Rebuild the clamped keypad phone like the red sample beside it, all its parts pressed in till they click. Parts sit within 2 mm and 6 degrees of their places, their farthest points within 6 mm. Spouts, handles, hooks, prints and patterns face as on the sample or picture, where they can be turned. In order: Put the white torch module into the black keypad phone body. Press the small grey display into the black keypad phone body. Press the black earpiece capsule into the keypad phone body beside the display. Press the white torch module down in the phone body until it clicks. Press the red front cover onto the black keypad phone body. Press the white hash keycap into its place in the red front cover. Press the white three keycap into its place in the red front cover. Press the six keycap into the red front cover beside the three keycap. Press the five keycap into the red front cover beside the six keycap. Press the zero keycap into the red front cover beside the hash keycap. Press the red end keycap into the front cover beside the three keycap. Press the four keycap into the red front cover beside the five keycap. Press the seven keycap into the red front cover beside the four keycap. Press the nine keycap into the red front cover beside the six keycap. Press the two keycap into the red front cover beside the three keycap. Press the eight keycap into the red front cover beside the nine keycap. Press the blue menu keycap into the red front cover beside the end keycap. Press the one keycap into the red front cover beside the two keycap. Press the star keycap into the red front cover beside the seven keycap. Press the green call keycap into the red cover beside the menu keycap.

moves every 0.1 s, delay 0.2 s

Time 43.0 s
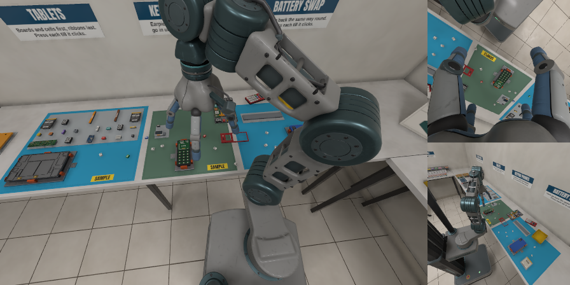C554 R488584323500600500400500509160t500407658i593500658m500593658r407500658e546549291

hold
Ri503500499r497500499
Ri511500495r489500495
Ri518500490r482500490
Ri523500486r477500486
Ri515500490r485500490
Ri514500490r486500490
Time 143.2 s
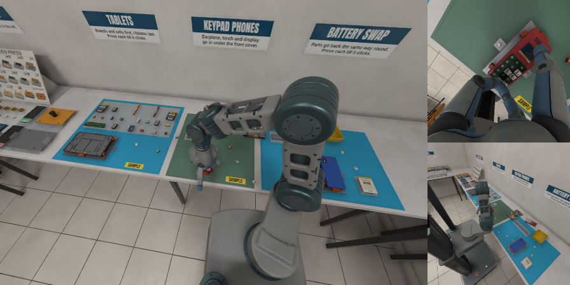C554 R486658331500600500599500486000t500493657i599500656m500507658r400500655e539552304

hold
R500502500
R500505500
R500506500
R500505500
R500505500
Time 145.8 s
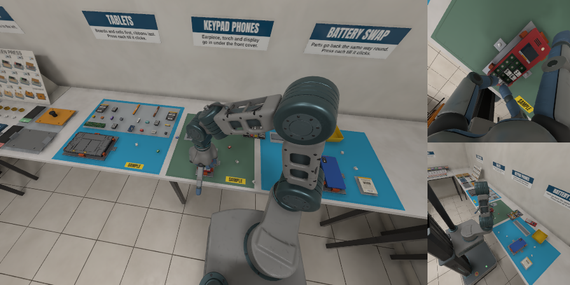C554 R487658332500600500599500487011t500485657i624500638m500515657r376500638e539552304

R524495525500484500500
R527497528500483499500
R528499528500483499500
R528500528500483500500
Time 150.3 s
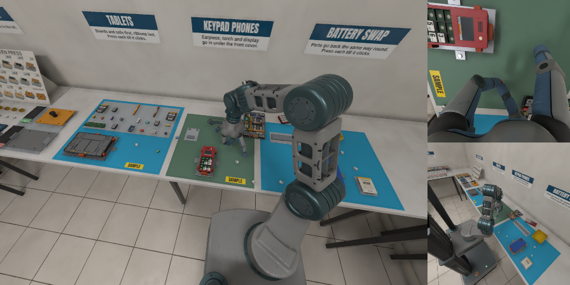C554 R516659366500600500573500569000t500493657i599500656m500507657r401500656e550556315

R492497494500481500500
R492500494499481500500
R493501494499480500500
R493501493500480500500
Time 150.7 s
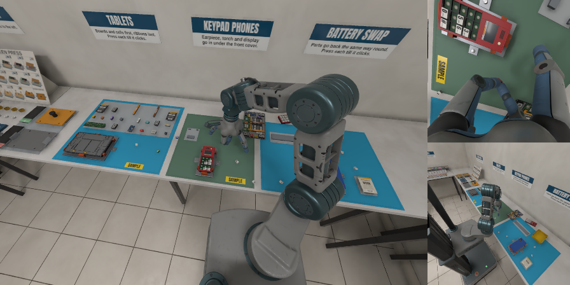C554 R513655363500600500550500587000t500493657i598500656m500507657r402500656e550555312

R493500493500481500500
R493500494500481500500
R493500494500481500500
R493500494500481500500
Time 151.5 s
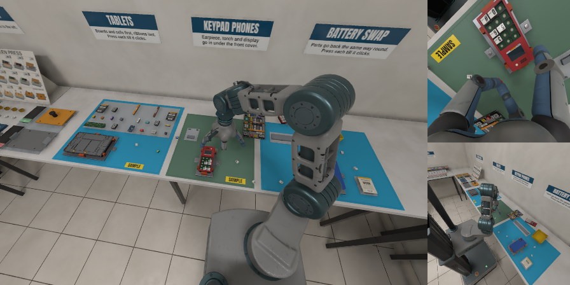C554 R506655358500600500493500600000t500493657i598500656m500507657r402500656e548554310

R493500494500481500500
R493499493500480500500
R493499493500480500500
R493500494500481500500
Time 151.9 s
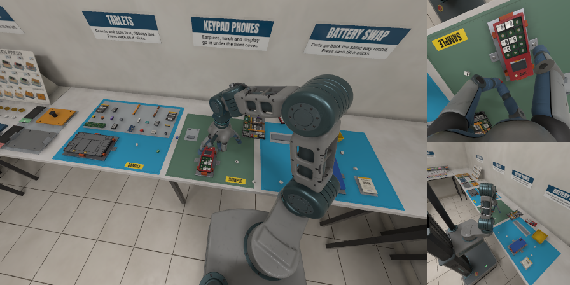C554 R503655355500600500465500594000t500493657i598500656m500507657r402500656e547554310

R492501494500481500500
R492500494500481500500
R493500493500481500500
R493500493500481500500
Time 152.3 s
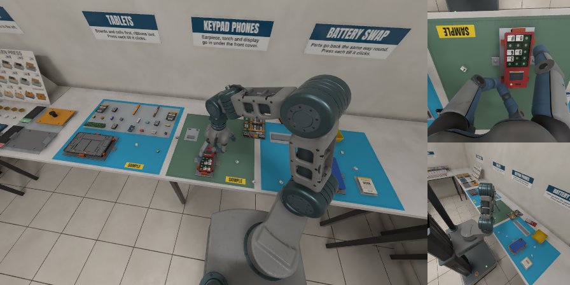C554 R500655352500600500439500579000t500493657i598500656m500507657r402500656e545554309

R493500494500481500500
R493500494500481500500
R493500494500480500500
R493500494500480500500
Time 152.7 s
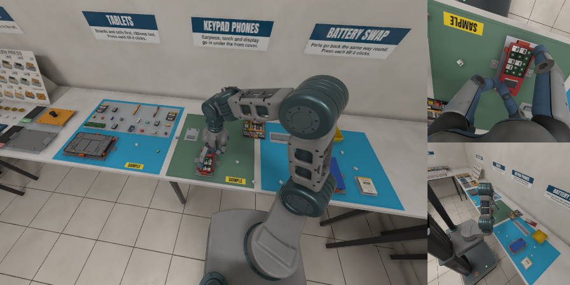C554 R497655349500600500419500559000t500493657i598500656m500507657r402500656e544554308

R493502494500481500500
R493504494500481500500
R494505495500482500500
R496506497500486500500
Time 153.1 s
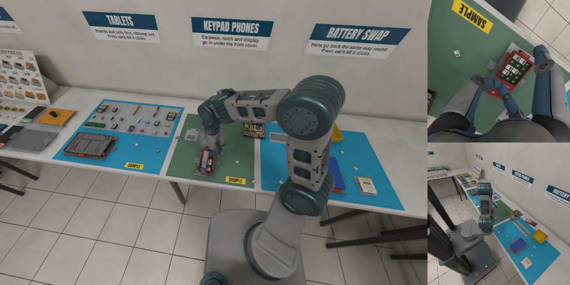C554 R494656347500600500405500532000t500493657i598500656m500507657r402500656e543554308

R498507498500491500500e498505501
R500504499500496500500
R501501500500499500500
hold
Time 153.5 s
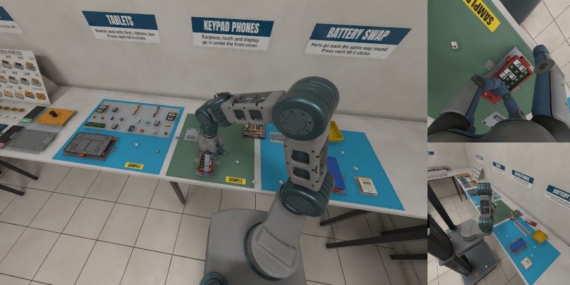C554 R493658345500600500401500514000t500493657i598500656m500507657r402500656e541555308

hold
R500502500
R500505500
R500506500
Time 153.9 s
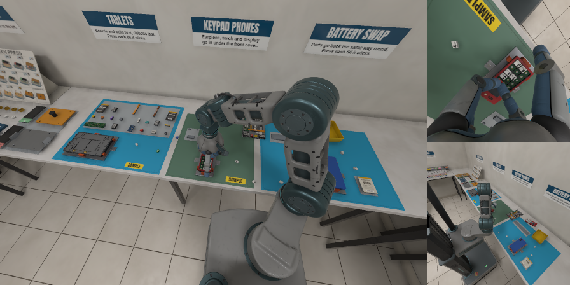C554 R493659345500600500401500514000t500493657i598500656m500507657r402500656e541555308

R500505500
R500505500
R500505500
R500509500
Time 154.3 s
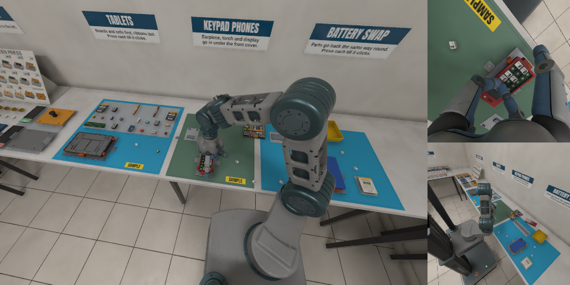C554 R493661345500600500401500514000t500493657i598500656m500507657r402500656e540555309

R500512500
R500511500
hold
hold
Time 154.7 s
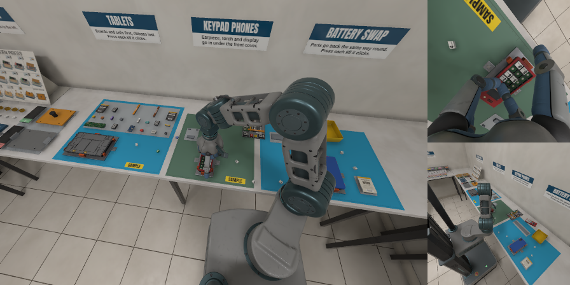C553 R492661346499600500401499514000t500492657i598500656m500507657r402500656e540556310

R500505500
R500500500m500472480
R500499500t500514492i507500496m500479486r493500496
Rt500503497i518500489m500494495r485500491
Rt500496500i519500488m500505500r479500486
Rt500495501i516500489m500506501r482500487
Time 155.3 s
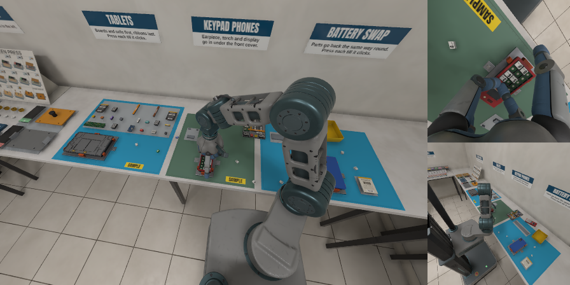C554 R493661345500600500401500514000t500492657i599500655m500507657r401500655e540555309

Ri512500490m500505501r487500490
Rr492500494
R500499500t500499500
R500498500
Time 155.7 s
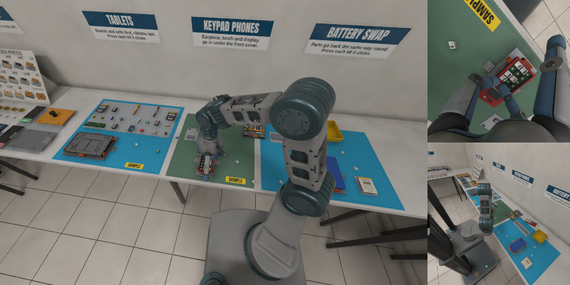C554 R493661345500600500401500514005t500488658i621500641m500512657r378500640e540555309

R500495500
R501492500500501500500t500496500m500504500
R508490500500506500500
R516490500500511500500
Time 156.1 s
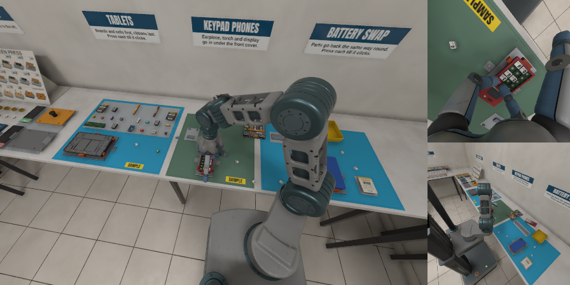C554 R493659345500600500401500514007t500487657i624500638m500513657r376500638e541555308

R526492500500516500500t500499500
R533495501500519500500
R536497501500519500500
R536499501500519500500
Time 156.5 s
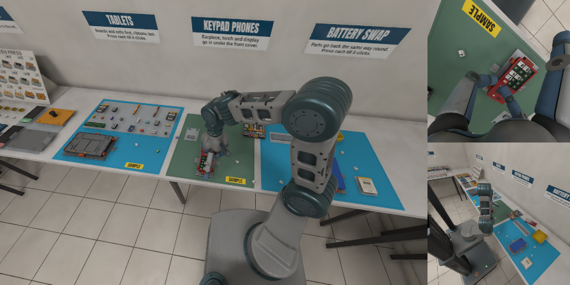C554 R499656345500600500404500529014t500483657i624500638m500516657r376500638e546553306

R536502500500520500500
R535505500499520499500
R532511501499519499500
R527517501500519500500
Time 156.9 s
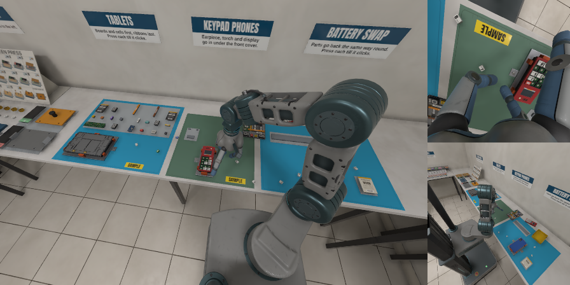C554 R514655346499600500417499555014t500483657i624500638m500516657r376500638e556551301

R519518500500515500500
R511516500500509500500
R505510500
hold
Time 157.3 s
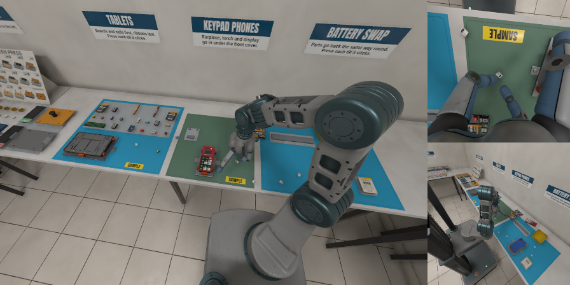C554 R526662346500600500434500576014t500483657i624500638m500517657r376500638e559551301

hold
hold
R495506498
R492511497
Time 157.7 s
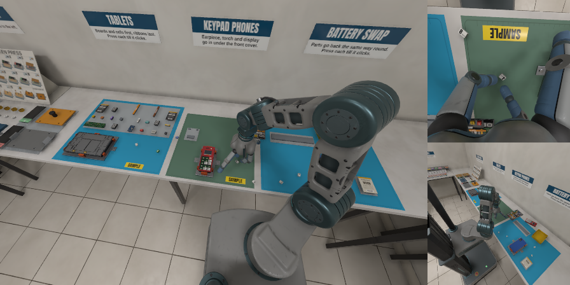C554 R527664346500600500437500578014t500483657i624500638m500517657r376500638e559552302

R494511497
R498507499
R500503499
R500501500
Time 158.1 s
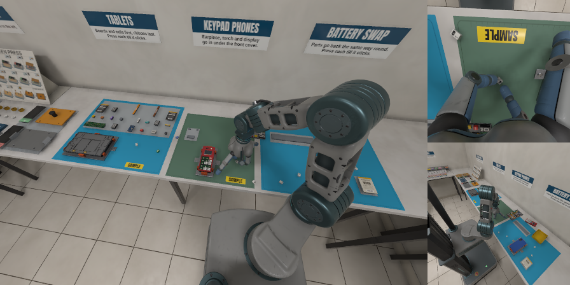C554 R525668345500600500437500577014t500483657i624500638m500517657r376500638e557552304

hold
Rt500505500m500495500
hold
Rt500505500m500495500
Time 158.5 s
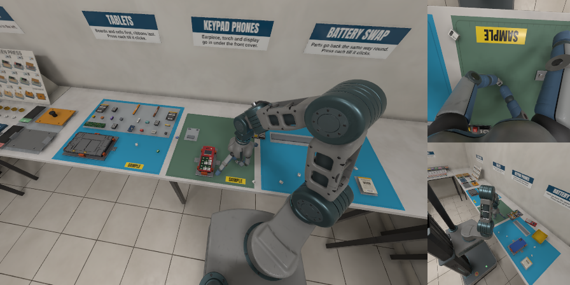C554 R525668345500600500437500577014t500484657i624500638m500516657r376500638e556553304

Rt500505500m500495500
Rt500505500m500495500
Rt500505500m500495500
Rt500505498i500500501m500493497
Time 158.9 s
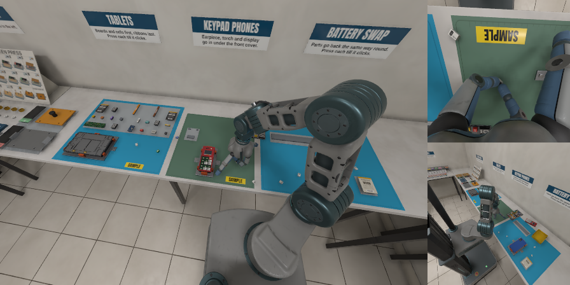C554 R525668345500600500437500577001t500490658i624500638m500510658r376500638e556553304

Rt500512493i497500503m500482489r503500503
Rt500519488i493500506m500472481r507500506
Rt500520487m500470479r507500506
Ri493500505r507500506
